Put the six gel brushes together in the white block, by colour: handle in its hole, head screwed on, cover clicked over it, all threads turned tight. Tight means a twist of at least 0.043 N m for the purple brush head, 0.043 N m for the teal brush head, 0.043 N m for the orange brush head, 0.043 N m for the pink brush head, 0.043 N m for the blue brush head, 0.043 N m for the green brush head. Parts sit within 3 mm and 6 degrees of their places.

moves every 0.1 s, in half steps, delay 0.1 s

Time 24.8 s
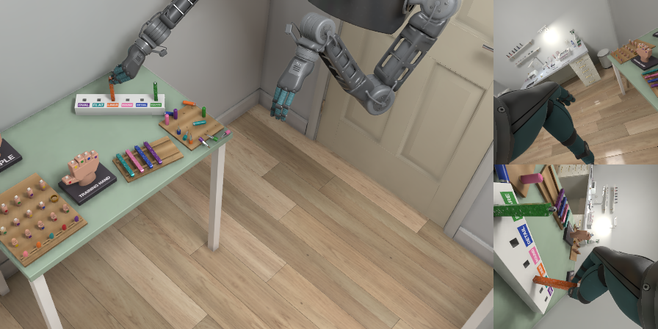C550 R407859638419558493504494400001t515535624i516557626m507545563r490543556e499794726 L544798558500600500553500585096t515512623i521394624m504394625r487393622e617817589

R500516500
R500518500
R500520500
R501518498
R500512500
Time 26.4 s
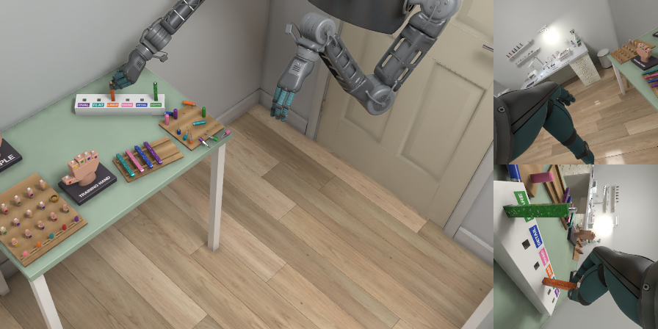C550 R407864638419558494504494400007t515531624i515561625m507545563r490543556e500797725 L544798558500600500553500585096t515512623i521394624m504394625r487393622e617817589

R501452463499516482500i500501500m500499507r500499505
R504462447498522475500m500500505r500499505
R504476441497526472500r500499505
R504484436496528470500m499500502
R506488437496528470500m499500502
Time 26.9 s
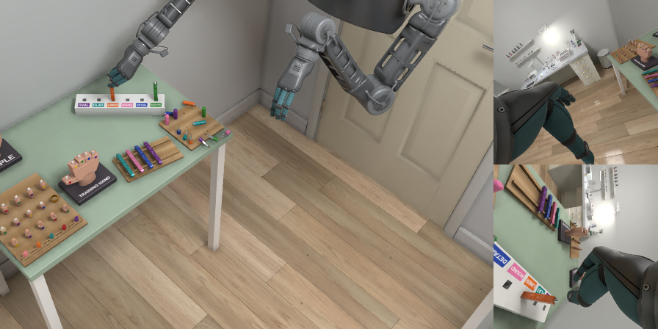C550 R408854629429570504488494401011t515529624i515565625m507544571r490541564e494794721 L544798558500600500553500585096t515512623i521394624m504394625r487393622e617817589

R503492438493526471500
R503496438492526473500m500500502
R505498439491526472500
R506500437489526471500
R505502439488526473500m500500501
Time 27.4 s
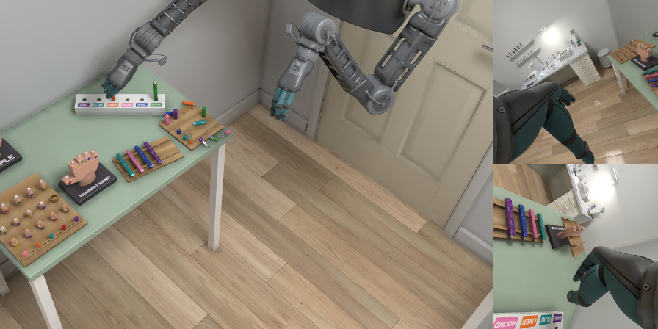C550 R410853614452587514463495407011t515529624i515565625m506544573r490540566e490801705 L544798558500600500553500585096t515512623i521394624m504394625r487393622e617817589

R505506439488526473500
R504508441485526474500
R504512441485526474500
R504516441484526476500
R504520441482526477500
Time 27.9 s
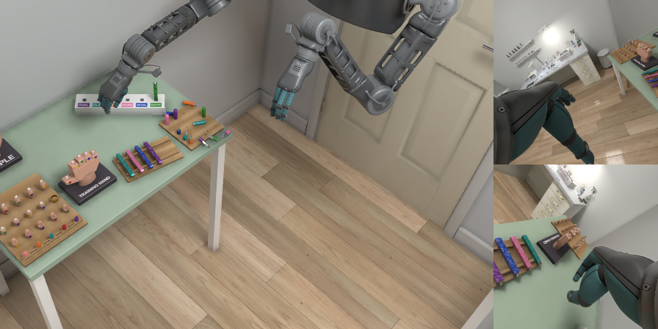C550 R412855598479597511442496419011t515529624i515565625m506544574r490540566e490807685 L544798558500600500553500585096t515512623i521394624m504394625r487393622e617817589

R505528443481526479500
R504536445481526479500
R504550445478526480500
R503558449479524482500
R505558465484518486500
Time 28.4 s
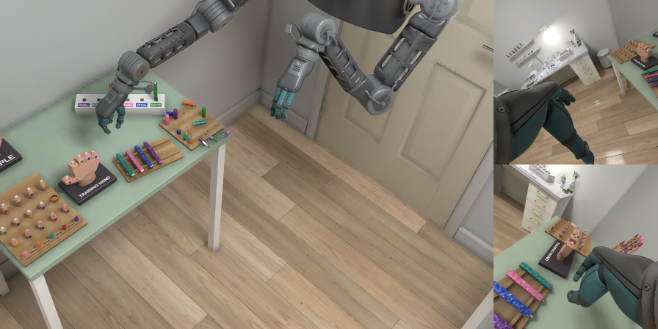C550 R414863583501600496424498435011t515529624i515565625m506544574r490540566e493809668 L544798558500600500553500585096t515512623i521394624m504394625r487393622e617817589

R504548480491510492500
R501528492
hold
hold
hold
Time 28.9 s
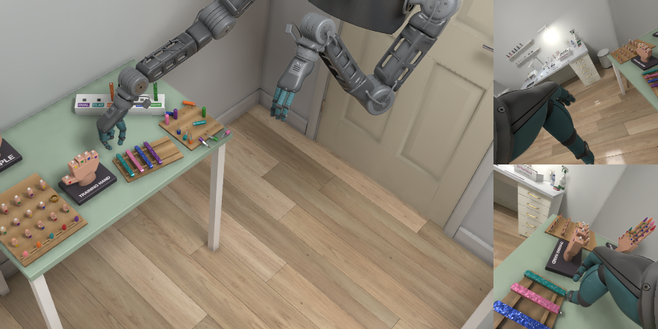C550 R415873577507599488418499442011t515529624i515565625m506544574r490540566e494808660 L544798558500600500553500585096t515512623i521394624m504394625r487393622e617817589

hold
hold
R502514495500502500500
R506530492
R510536487498502499500
R509534489
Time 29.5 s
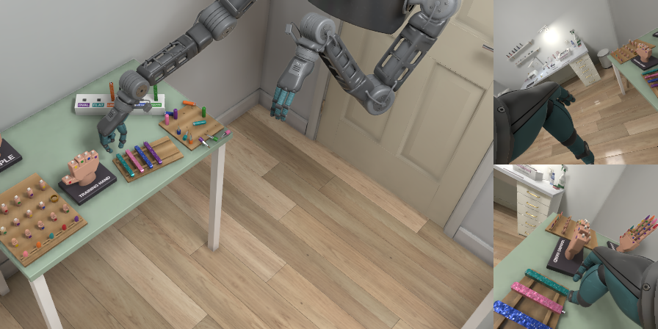C550 R416877576507599488418499443011t515529624i515565625m506544574r490540566e495808658 L544798558500600500553500585096t515512623i521394624m504394625r487393622e617817589

R505530493
R502524496
R501518498
R500514500
hold
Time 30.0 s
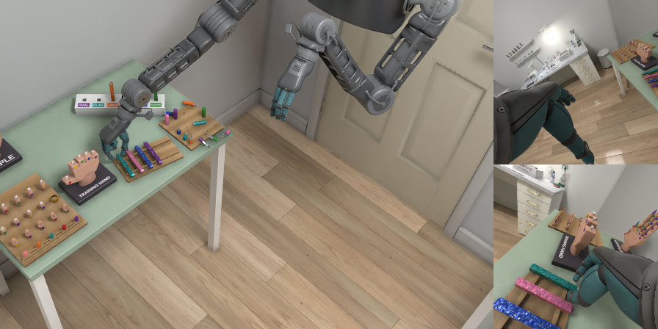C550 R417884574507599487418499443011t515529624i515565625m506544574r490540566e495807654 L544798558500600500553500585096t515512623i521394624m504394625r487393622e617817589

hold
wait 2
Rt500504500i500496500
hold
hold
Rt500503500i500496500
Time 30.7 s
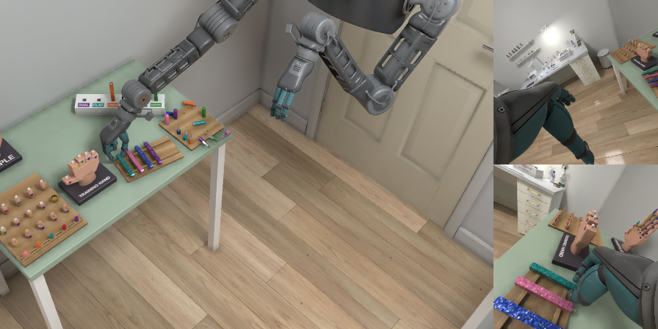C550 R417884574507599487418499443007t515531624i515563625m506544574r490540566e495807653 L544798558500600500553500585096t515512623i521394624m504394625r487393622e617817589

Rt500503500i500496500
Rt500503500i500496500
Rt500503500i500495500
Rt501500500i500499500
R500498500i500499499m500500499r500500499
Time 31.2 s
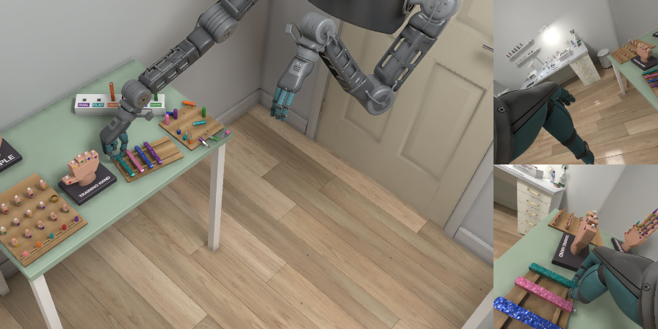C550 R417884574507599487418499443002t515534624i516559626m506544574r490540566e495807653 L544798558500600500553500585096t515512623i521394624m504394625r487393622e617817589

R500488500t500500499m500500498
R501472498t500503499i501498499r500500498
R502454495i500498500
R507442490
R512434483
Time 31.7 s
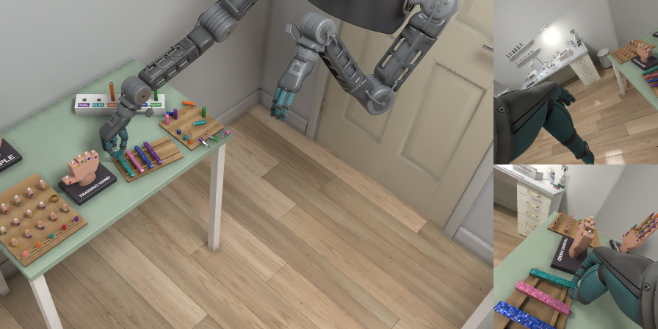C550 R417879574507599487417499444002t515534624i516558625m506544572r490541564e496808656 L544798558500600500553500585096t515512623i521394624m504394625r487393622e617817589

R516434479t500502500
R518436475
R517440472
R515448476500500500500
R512458483
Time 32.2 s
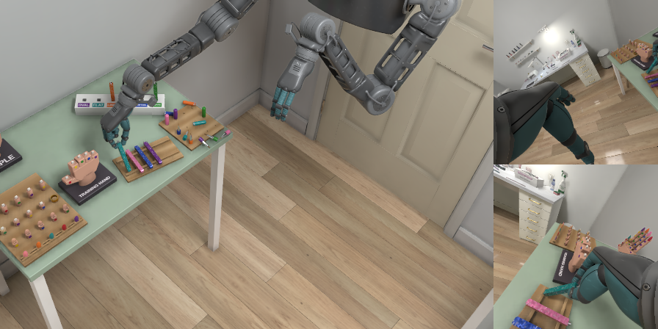C550 R421862569507599488418499443002t515534624i516558626m506544572r490540564e496809658 L544798558500600500553500585096t515512623i521394624m504394625r487393622e617817589

R508468491
R505478493
R500486496
hold
hold
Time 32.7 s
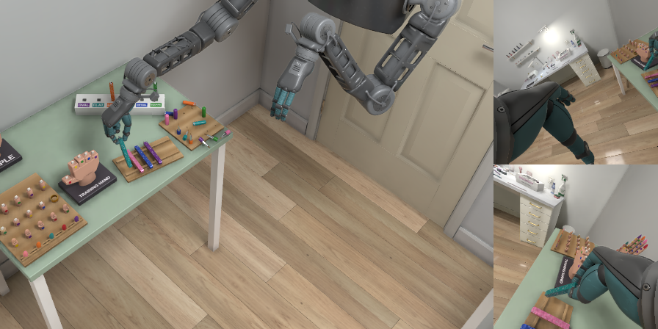C550 R423854566507599487417499444002t515534624i516558626m506544572r490540564e496809657 L544798558500600500553500585096t515512623i521394624m504394625r487393622e617817589

hold
hold
R492496523503492503500t500504499i501496499
R482492547508482508500t500509497i501492497m500500498r500500499
R471492570509472508500t501513496i502487496m500500497r500500497
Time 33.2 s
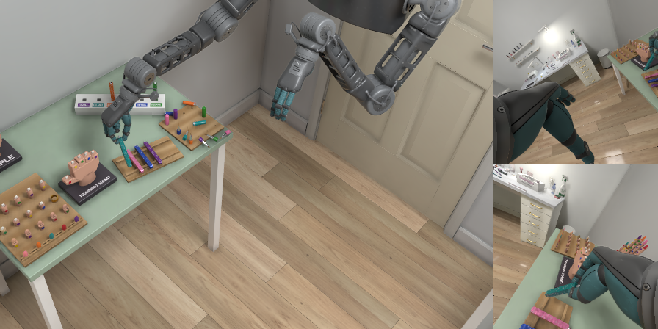C550 R422854567506599488419498442002t515534624i516558626m506544572r490540564e495809659 L544798557500600500553500585096t515512623i521394624m504394625r487393622e617817589

R466494581510468511500t501513496i502487495m500500497
R464496587510466513500m500500497r500500497
R465496590510466513500m500500497r500500497
R465498590510466513500t501513496m500500497
R465498590509466515500m500500497r500501497
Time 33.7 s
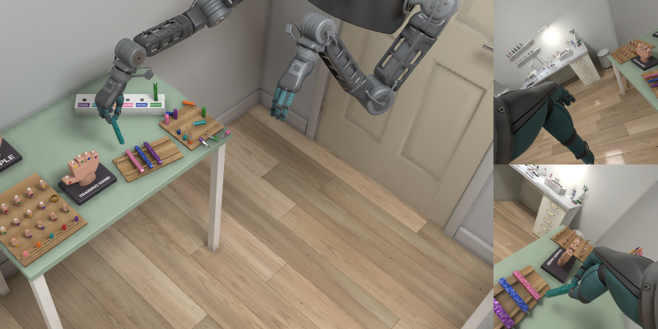C550 R414853588497600498438497422000t515535624i516557625m506544568r490541560e490807675 L544798558500600501553500585096t515512623i521394624m504394625r487393622e617817589

R467500590507466514500
R466502592507466514500t502513496m500500497r500501498
R464502591504466515500
R465502590504466515500m500501498r500501499
R467502590504466515500
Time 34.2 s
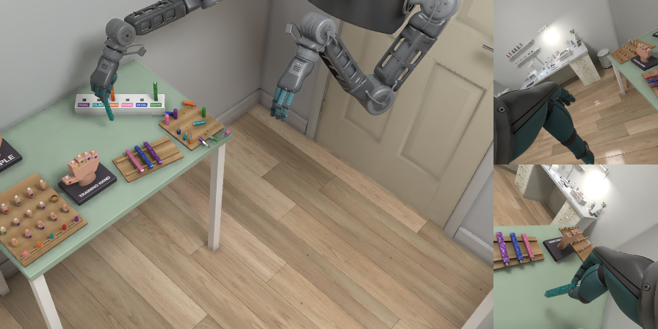C550 R404852611484599501465495406001t515535624i516557625m506544564r490542557e486802692 L544798558500600501553500585096t515512623i521394624m504394625r487393622e617817589

R469504587504468515500
R472504579503470514500
R475504568501474513500
R479506554500478511500
R484508541501484507500
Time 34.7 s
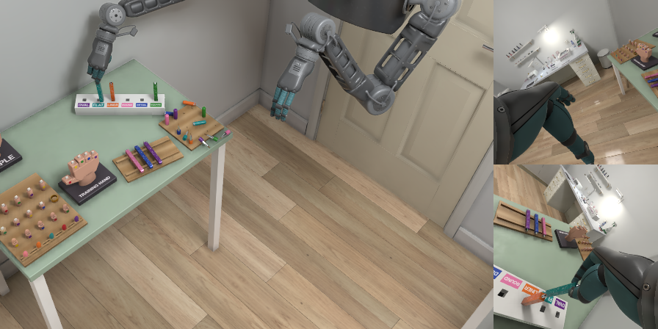C550 R396853632471596497492494400001t515535624i516557625m506545563r490542556e486798702 L544798558500600501553500585096t515512623i521394624m504394625r487393622e617817589

R492510523500490504500
R497512507
hold
R501504498
hold
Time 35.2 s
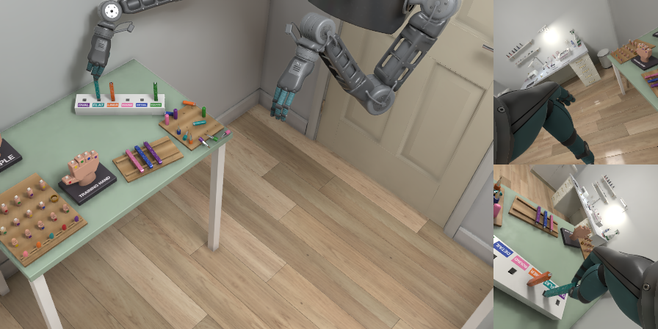C550 R393855638468594494501494400001t515535624i516557625m506545563r490542556e486798701 L544798558500600500553500585096t515512623i521394624m504394625r487393622e617817589

hold
R501502498500498500500
R501504498499496502500
R501506498499496502500
R500508500
R500508500
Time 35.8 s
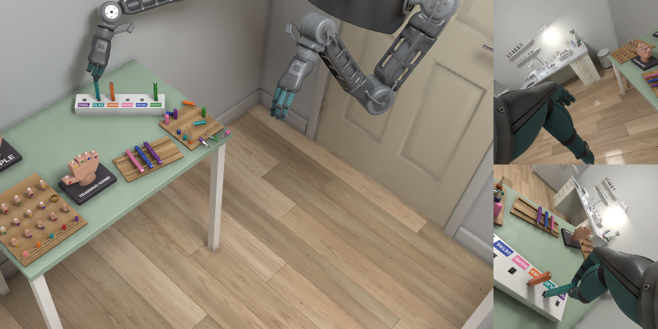C550 R393856637467594493503494400001t515535624i516557625m506545563r490542556e486798701 L544798558500600500553500585096t515512623i521394624m504394625r487393622e617817589

R500506500
R500506500
R500508500
R500510500
R500512500
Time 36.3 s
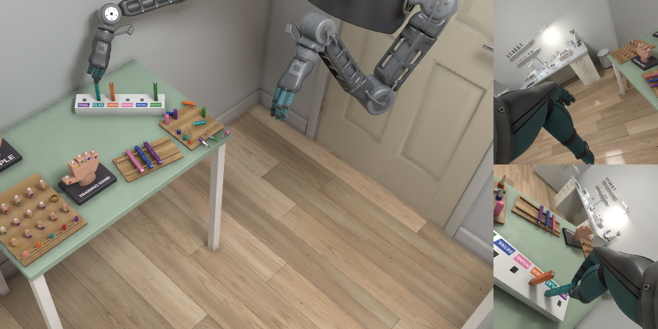C550 R393858637467594493503494400001t515535624i516557625m506545563r490542556e486799700 L544798558500600500553500585096t515512623i521394624m504394625r487393622e617817589

R500516500
R500520500
R500518500
R500518500
R500512500
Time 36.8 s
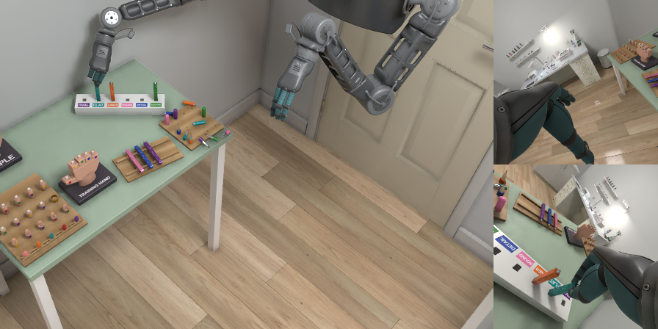C550 R393862637467594493503494400001t515535624i516557625m506545563r490542556e486800698 L544798558500600500553500585096t515512623i521394624m504394625r487393622e617817589

R500508500
R500504500
hold
hold
Rt502510497i502492497
R500500500500502500500t501503499i501497499
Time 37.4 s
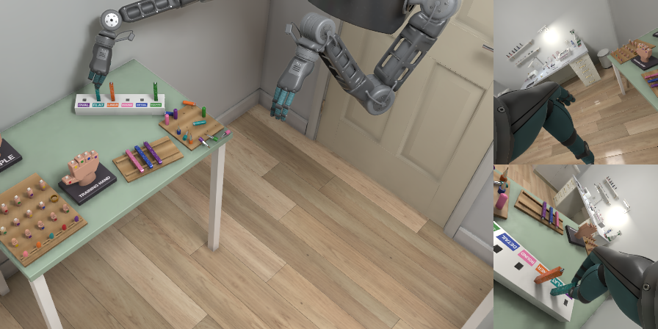C550 R393864637467594493503494400001t515535624i516557625m506545563r490542556e486800697 L544798558500600500553500585096t515512623i521394624m504394625r487393622e617817589

Rt500499500i500501500
R500496500500500500500t500496500i499503500
R500480500500498500500t500495500i499505500
R501464498500500500500t500494500i499506500m500498503r500499504
R507460484500510496500t500497500m500499504r500498506
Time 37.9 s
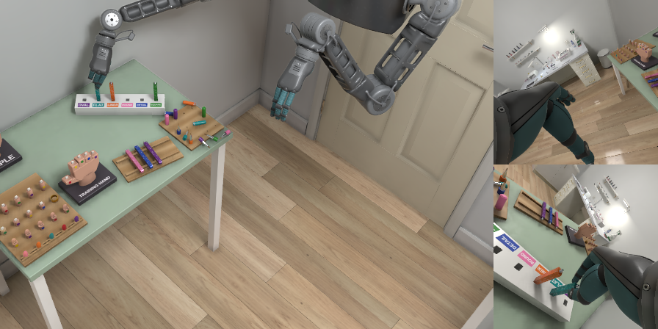C550 R393863637467594493503494400006t515532624i516560625m506545563r490542556e486800698 L544798558500600500553500585096t515512623i521394624m504394625r487393622e617817589

R518468464500520489500m500499508r500497507
R527480444499526487500r500499506
R531490435498532484500m500500503
R533496429496534483500m500500502
R533498429496534483500m500500502r500500501
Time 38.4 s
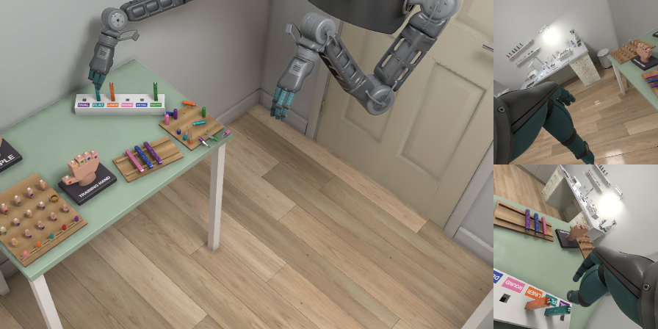C550 R399856627475597498484494401011t515528624i515565625m507543571r490540565e487800700 L544798558500600500553500585096t515512623i521394624m504394625r487393622e617817589

R533502429496534483500
R535504430496534483500m500500502
R535508430494534484500
R534510432492536483500
R535514430492536483500
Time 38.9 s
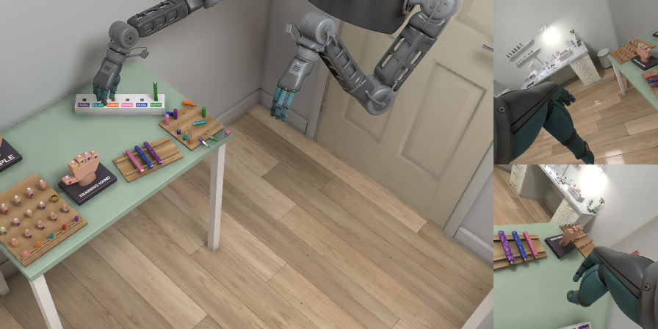C550 R408857610490599501455496411011t515528624i515565625m507543573r490540566e488804692 L544798558500600500553500585096t515512623i521394624m504394625r487393622e617817589

R535516430491534485500
R534524432491534485500
R535530435490534487500
R534542436490532487500
R532552442490530489500
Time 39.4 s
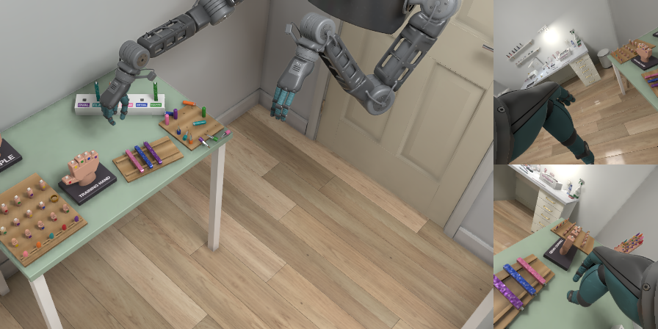C550 R417862592503600494429498429011t515528624i515565625m507543574r490540566e494811679 L544798558500600500553500585096t515512623i521394624m504394625r487393622e617817589

R523552458492522492500
R512542477495514496500
R504524491
hold
hold
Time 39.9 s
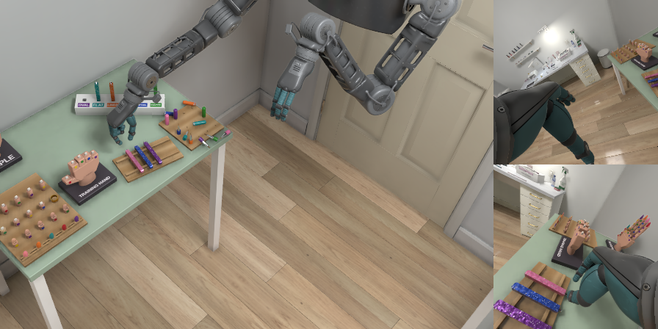C550 R423873582508599487418499443011t515529624i515565625m507543574r490540566e499814669 L544798558500600500553500585096t515512623i521394624m504394625r487393622e617817589

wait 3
R499500502
hold
R497500501
hold
hold
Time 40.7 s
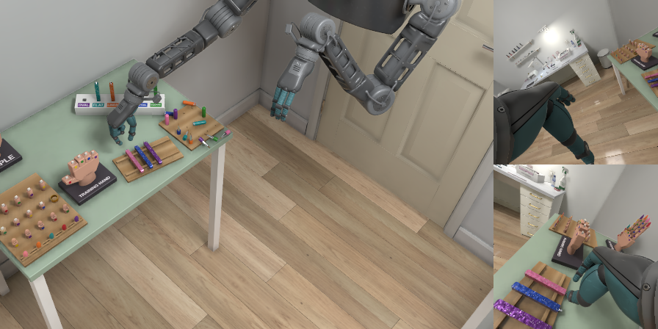C550 R423873582508599487418499443011t515529624i515565625m507543574r490540566e499814670 L544798558500600500553500585096t515512623i521394624m504394625r487393622e617817589

R504514495
R508528491
R511534485
R508532486
R504528491
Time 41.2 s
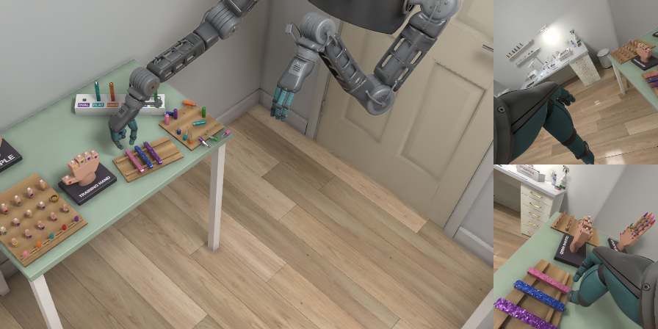C550 R424878581508599487418499443011t515529624i515565625m507543574r490540566e500814667 L544798558500600500553500585096t515512623i521394624m504394625r487393622e617817589

R501526498
R500520500
R502514501
hold
R500502500
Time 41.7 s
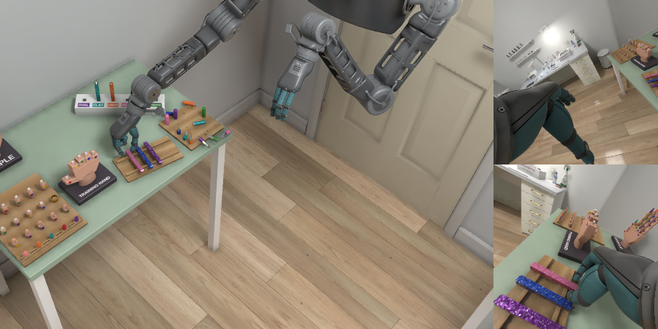C550 R424883580508599487418499443011t515529624i515565625m507543574r490540566e500814664 L544798558500600500553500585096t515512623i521394624m504394625r487393622e617817589

hold
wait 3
Rt500504500i500495500
hold
Rt500504500i500495500
Rt500504500i501494500
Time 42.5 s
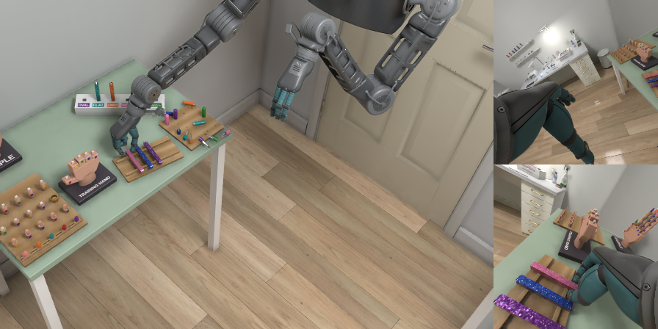C550 R424884580508599487418499443006t515531624i515562626m507543574r490540566e500814664 L544798558500600500553500585096t515512623i521394624m504394625r487393622e617817589

Rt500504500i501495500
Rt500504500i501494500
Rt500501500i500498499
Rm500500499r500500499
R502494501
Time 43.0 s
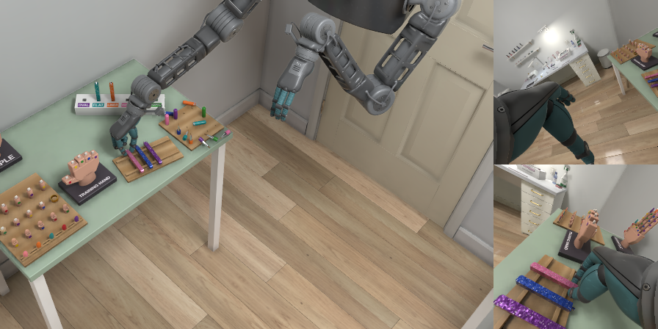C550 R424884580508599487418499443002t515533625i516557626m507543574r490540566e500814664 L544798558500600500553500585096t515512623i521394624m504394625r487393622e617817589

R501480498t500501499
R502462496
R504446491
R507438488m500500499r500500499
R513434481
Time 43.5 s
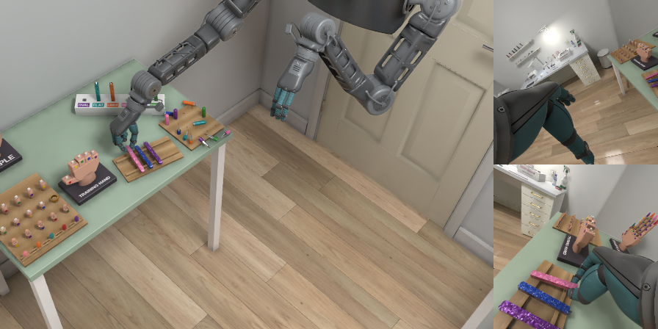C550 R425877579508599487418499443003t515533624i516558625m507543573r490540565e500815666 L544798558500600500553500585096t515512623i521394624m504394625r487393622e617817589

R515434476
R517436472500502500500
R516444474
R513452480
R510464487
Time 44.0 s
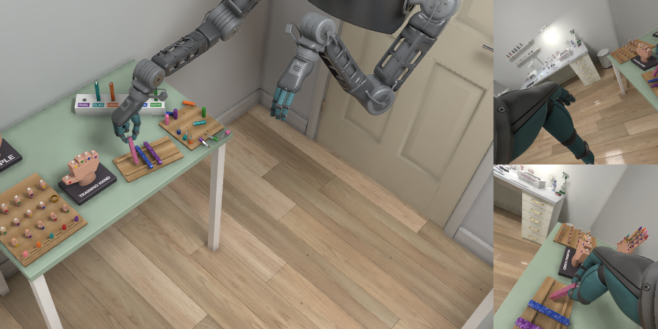C550 R428862574507599487418499443003t515533624i516558625m507543572r490540564e500814666 L544798558500600500553500585096t515512623i521394624m504394625r487393622e617817589

R506474492t501502500
R504484495
R501492498i500499500
hold
Rt500502499
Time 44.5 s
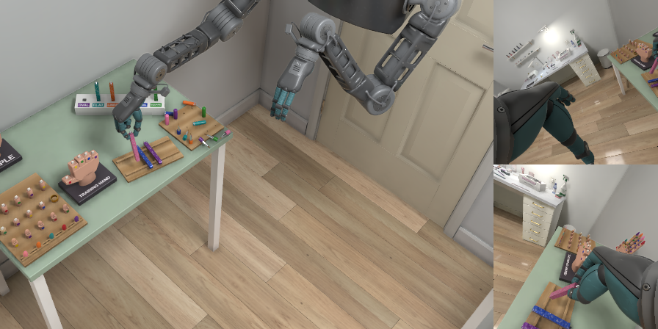C550 R430854571507599488418499443003t515533625i516558626m507543572r490540564e500814665 L544798558500600500553500585096t515512623i521394624m504394625r487393622e617817589

hold
R497498512502502501500t500505498i501495498
R494494533503508503500t501509497i502490496m500500497r500501498
R490492559507514505500t501512496i502488495r500500497
R485494583508520506500m500500497r500500497
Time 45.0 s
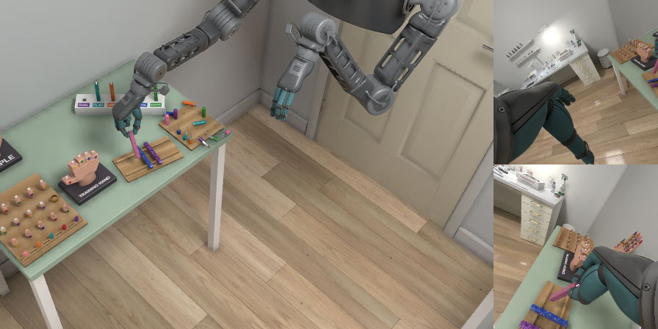C550 R430853574506599488416499445001t515534624i516557625m507543571r490540563e500814667 L544798558500600500553500585096t515512623i521394624m504394625r487393622e617817589

R482494597511522505500i502489496m500500497r500500497
R481496603511524505500m500500497r500500497
R481498603511524505500m500500497
R482500606513524506500m500500497r500501497
R480500605514524504500
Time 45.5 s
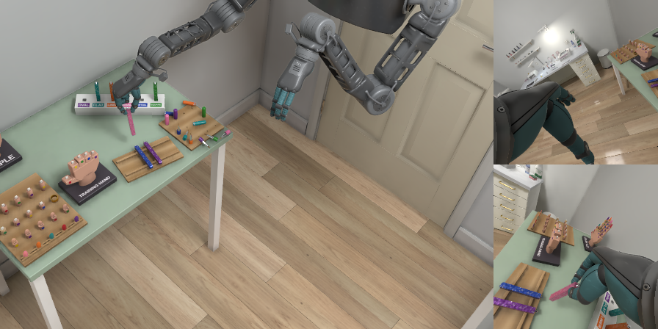C550 R425852598500600496407498462001t516534624i517556625m507544567r490540559e502817682 L544798558500600501553500585096t515512623i521394624m504394625r487393622e617817589

R481500603514524504500m500501498
R481502599512522503500m500501498r500501499
R482504590512520503500
R484504580511518500500
R487502569509516500500
